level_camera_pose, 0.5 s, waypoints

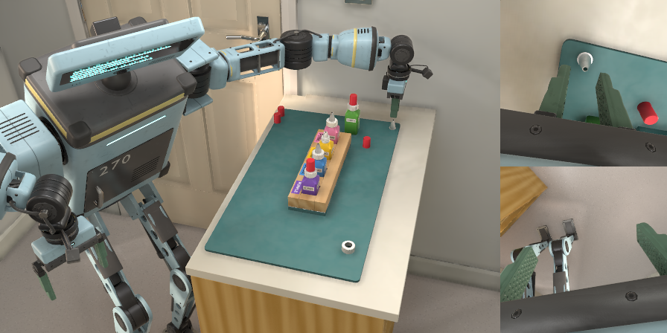R -408 880 820, 0 100 0, -73 0 -68, 110. L 393 1002 1581, -1 100 0, -32 -1 -95, 30. Base. Camera 1074, -4 60 80, 100 6 0
R398720455500600500427500432110 L598750645499600500468499405030 B500500500

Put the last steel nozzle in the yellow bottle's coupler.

L598763645500600500467500405030
